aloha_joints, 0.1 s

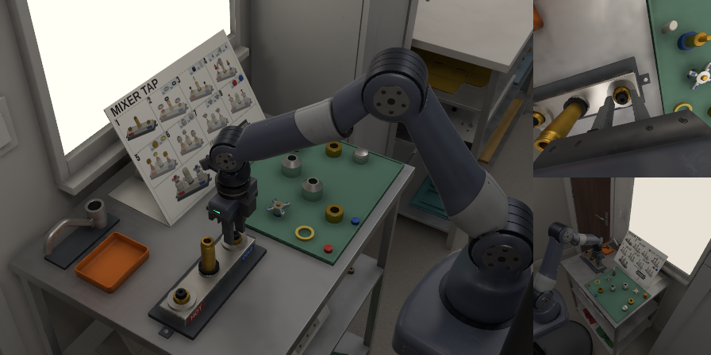R joints -25 44 75 0 61 17, 524 214 920, 0 0 -100, 14 -99 0, 31. Torso joints 496. Base. Camera -145 928 1917, 48 -59 -65, -77 -64 1
[-0.432, 0.766, 1.314, -0.003, 1.059, 0.291, 0.28, 0.496, 0.000, 0.000, 0.000]

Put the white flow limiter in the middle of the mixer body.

[-0.428, 0.764, 1.310, -0.003, 1.066, 0.287, 0.29, 0.496, 0.000, 0.000, 0.000]
